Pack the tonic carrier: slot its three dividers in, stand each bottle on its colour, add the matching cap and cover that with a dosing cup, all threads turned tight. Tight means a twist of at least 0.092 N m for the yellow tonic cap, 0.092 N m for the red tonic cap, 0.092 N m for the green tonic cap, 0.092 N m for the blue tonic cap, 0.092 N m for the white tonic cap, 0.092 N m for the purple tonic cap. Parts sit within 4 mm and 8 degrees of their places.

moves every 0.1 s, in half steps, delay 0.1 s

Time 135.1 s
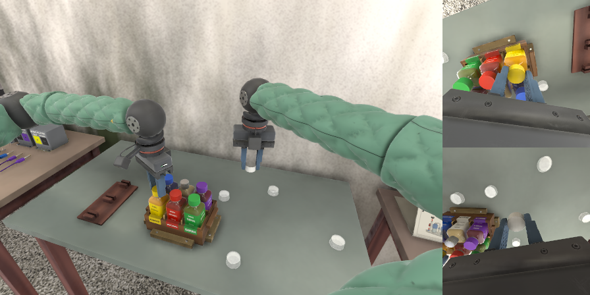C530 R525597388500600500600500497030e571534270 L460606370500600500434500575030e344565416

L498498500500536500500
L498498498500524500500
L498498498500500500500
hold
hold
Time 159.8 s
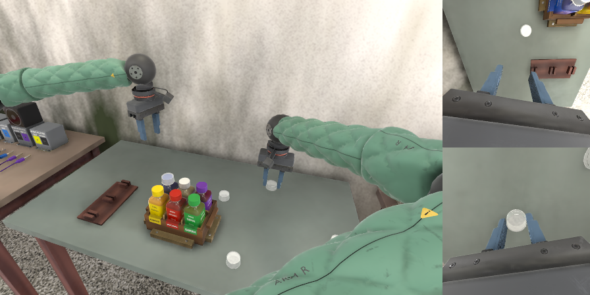C530 R547626403500600500404500529037e569536284 L442589424500600499443500418050e319554414

R419444445e499484478 L473494546502530500500
R417446444e500486480 L489496522500516500500
R414446442
R415446444
R415444444
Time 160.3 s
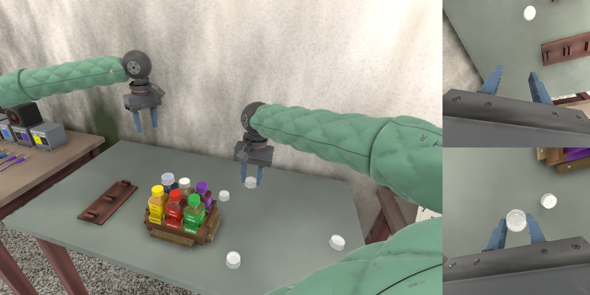C530 R525612389500600500404500529037e569530273 L438588433500600500429500430050e315556414

R415444444 L496496498
R413444444e491478491
R413446444
R415450444
R417452446
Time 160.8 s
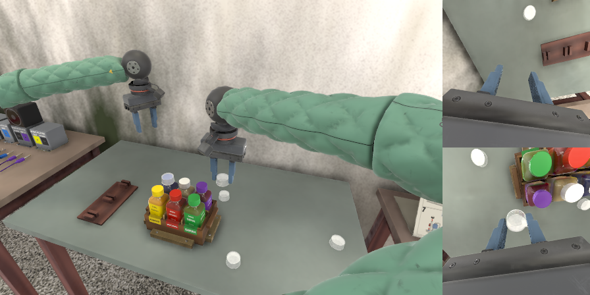C530 R503598374500600500404500529037e566522267 L438588433500600500429500430050e314556414

R421454449 L498498498
R434462458e487480506
R456474471
R476486485
hold
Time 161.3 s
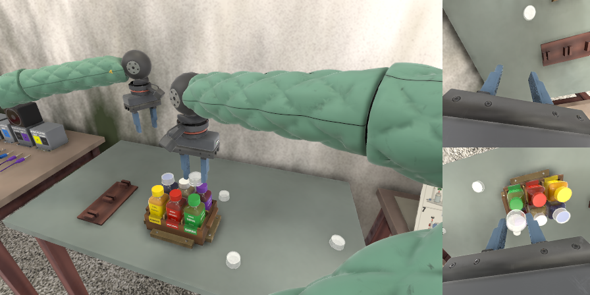C530 R487589363500600500404500529037e563515264 L438588433500600500429500429050e315556414

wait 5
R498498498
hold
hold
hold
R498516498488500503500
R498534498475500507500
